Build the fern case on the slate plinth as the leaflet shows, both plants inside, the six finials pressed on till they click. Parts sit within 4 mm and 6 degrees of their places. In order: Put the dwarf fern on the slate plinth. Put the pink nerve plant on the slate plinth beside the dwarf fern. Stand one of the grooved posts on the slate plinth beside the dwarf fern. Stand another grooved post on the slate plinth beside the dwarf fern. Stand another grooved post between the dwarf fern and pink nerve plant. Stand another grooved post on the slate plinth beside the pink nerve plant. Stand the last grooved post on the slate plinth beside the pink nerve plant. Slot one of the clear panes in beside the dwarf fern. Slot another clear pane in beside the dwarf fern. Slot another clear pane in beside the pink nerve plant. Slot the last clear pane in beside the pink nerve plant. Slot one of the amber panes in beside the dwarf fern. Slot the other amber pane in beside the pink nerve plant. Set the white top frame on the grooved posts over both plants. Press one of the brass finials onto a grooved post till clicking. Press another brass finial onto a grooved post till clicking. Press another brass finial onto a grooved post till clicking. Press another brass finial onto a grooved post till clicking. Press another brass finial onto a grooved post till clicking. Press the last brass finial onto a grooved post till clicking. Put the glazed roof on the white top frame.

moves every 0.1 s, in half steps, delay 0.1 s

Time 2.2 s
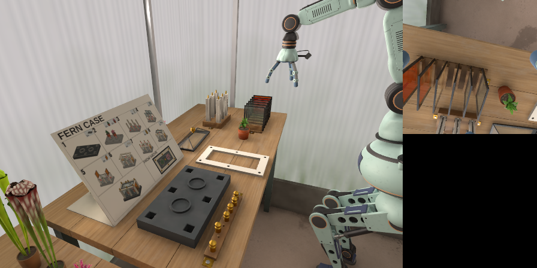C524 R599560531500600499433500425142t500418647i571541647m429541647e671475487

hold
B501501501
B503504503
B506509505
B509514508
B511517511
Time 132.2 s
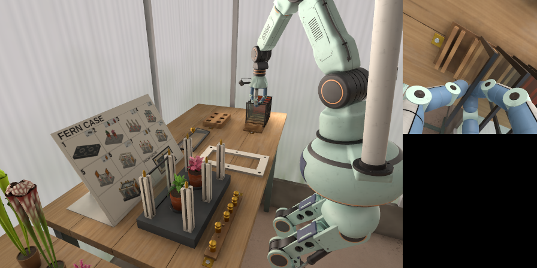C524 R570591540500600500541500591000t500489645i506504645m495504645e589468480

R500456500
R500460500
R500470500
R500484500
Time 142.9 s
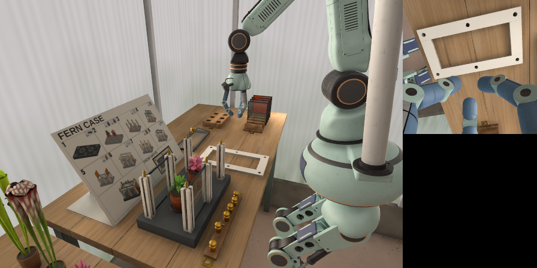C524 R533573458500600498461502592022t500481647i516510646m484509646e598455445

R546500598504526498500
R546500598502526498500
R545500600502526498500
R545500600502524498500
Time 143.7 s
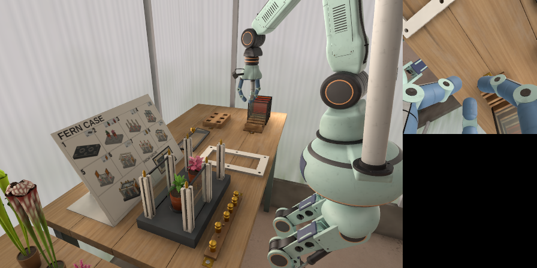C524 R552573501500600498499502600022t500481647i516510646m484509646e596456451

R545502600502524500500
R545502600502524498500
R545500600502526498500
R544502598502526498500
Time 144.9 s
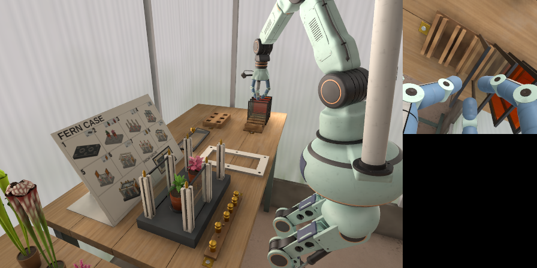C524 R574585549500600499541501591022t500481647i516510646m484509646e591468483

hold
R500514500
R500530498
R500534500
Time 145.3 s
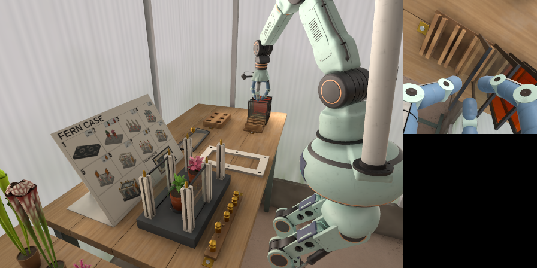C524 R574587549500600500540500591022t500481647i516510646m484509646e591469484

R500532500
R500520500
hold
hold
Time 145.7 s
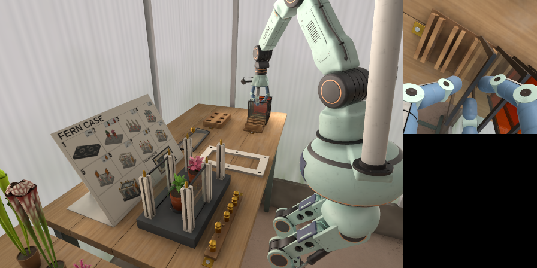C524 R574592549500600500540500591022t500481647i516510646m484509646e590471487

Rt500505500i496497500m504498500
hold
Rt500505500i496497500m504498500
Rt500505500i495498500m504497500
Rt500505500i495498500m504497500
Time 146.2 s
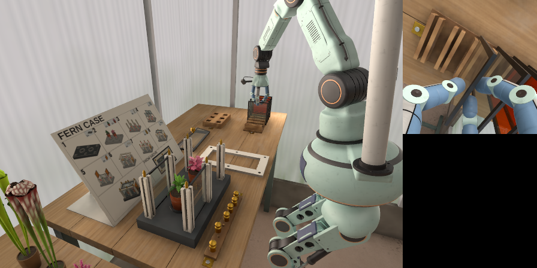C524 R574592549500600500540500591014t500485647i513507647m487507647e589471487

Rt500505500i495498500m504497500
Rt500500499i495497500m501500500
Ri495496499
Rt500503499i498498499m503498499
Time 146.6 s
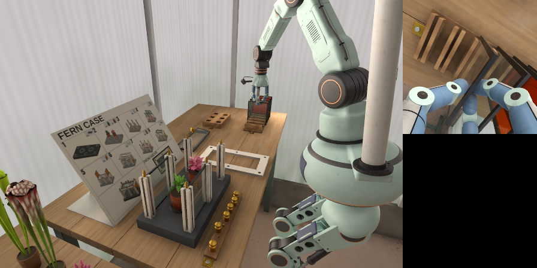C524 R574592549500600500540500591007t500489647i509506648m490506647e590471487

Rt500512495i489493492m512492493
Rt500520490i481488485m521487485
Rt500523486i476484479m525485480
R500498500
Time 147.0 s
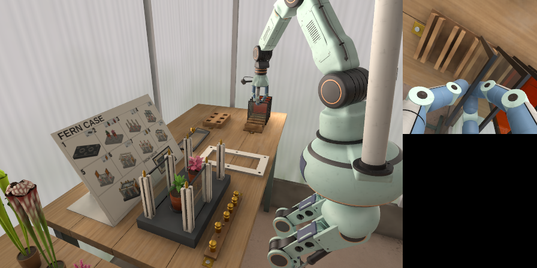C524 R574592549500600500540500591000t500491646i505505646m494505646e589471487

R500488500i478484481m523485482
R500476500
R500464500
R500456500
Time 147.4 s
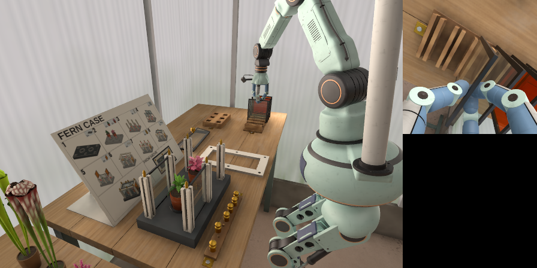C524 R574589549500600500540500591000t500491646i505505646m494505645e590470486

R500458500
R500470500
R500484500
hold
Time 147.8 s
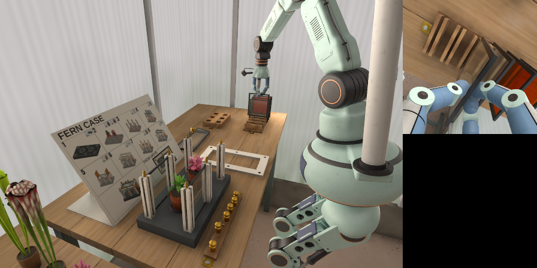C524 R574581549500600500540500592000t500491646i505505646m494505645e591467482

hold
hold
R498480498
R493460491500498500500
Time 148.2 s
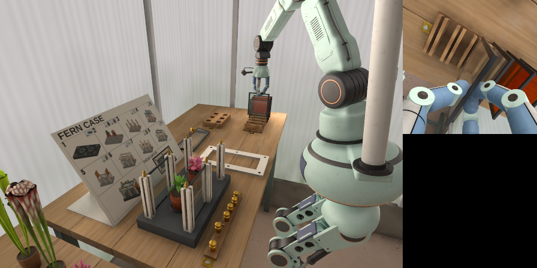C524 R574581549500600499540500591000t500491646i505505646m494505645e591467481

R475450466500490500500
R457450440500480498500t500522486i479484482m522485482
R446460425500474498500
R439472414500472500500
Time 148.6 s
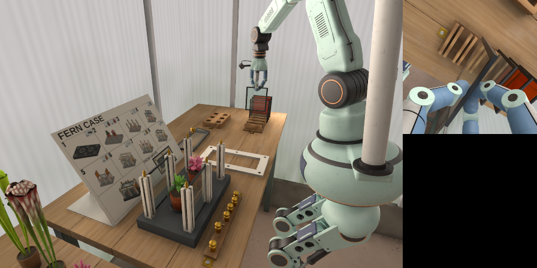C524 R567570540501600500531499595000t500491646i505505646m494505645e592463472

R437478414498472500500
R437478414498472500500
R437480412498470500500
R437480412498470500500
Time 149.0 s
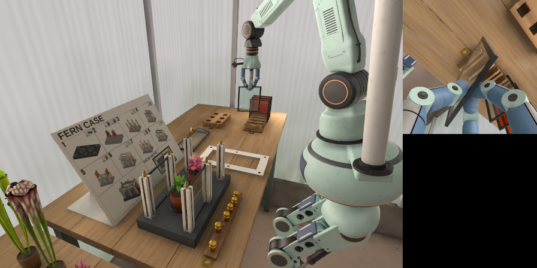C524 R554565521501600501509499600000t500491646i505505646m494505645e593458459

R437480412500472500500
R435480412498472500500i480483482
R435478412498470500500
R435478412498470500500
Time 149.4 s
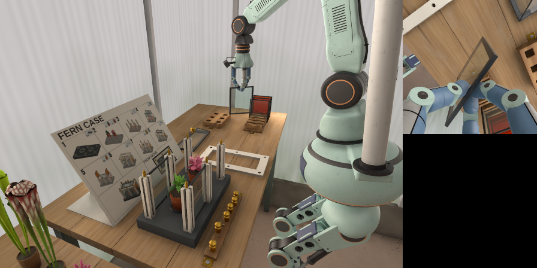C524 R541561501502600501487499599000t500491646i505505646m494505645e596456450

R437478412498470500500t500521487i477485481m523485481
R435480412498470500500
R435480412498472500500
R435480414498472500500
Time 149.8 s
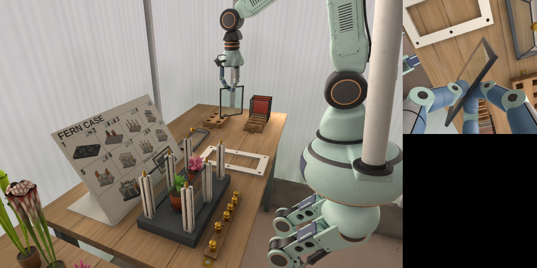C524 R527556482503600502465499594000t500491646i505505646m494505645e597455447

R437480412498472500500
R436480410498470500500
R435480414498470500500
R435478412498470500500
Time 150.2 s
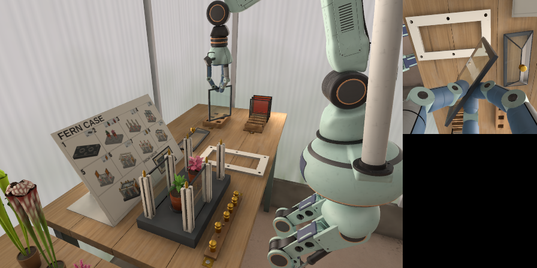C524 R512551460503600502443500582000t500491646i505505646m494505645e591457446

R435480412496472500500
R437480414496472500500
R437480414498472500500
R436480410498470498500
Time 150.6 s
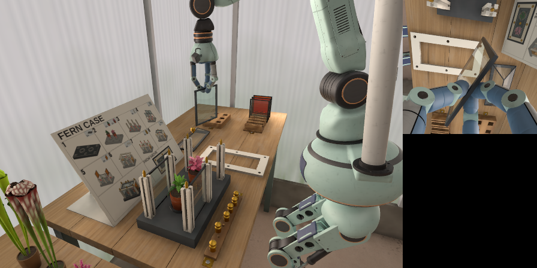C524 R499546441503600502427501568000t500491646i505505646m494505645e580460443

R436480410498470498500
R437480412498470500500
R439484414498472500500
R441494419498474500500
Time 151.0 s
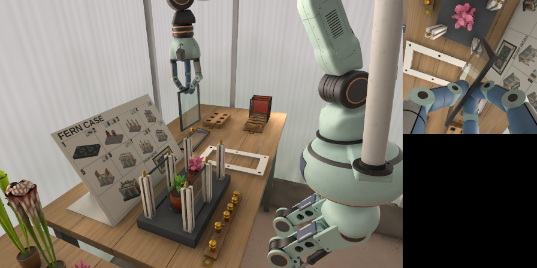C524 R487542423504600502414503552000t500491646i505505646m494505645e570465438

R455526440498480500500
R473554464500488500500
R491556487
R498544498
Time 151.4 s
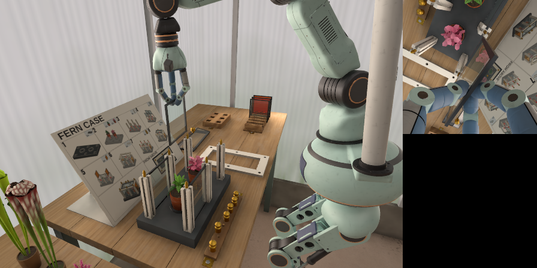C524 R479549411505600503409503540000t500491646i505505646m494505645e559472432

R502522500498500502500
hold
hold
hold
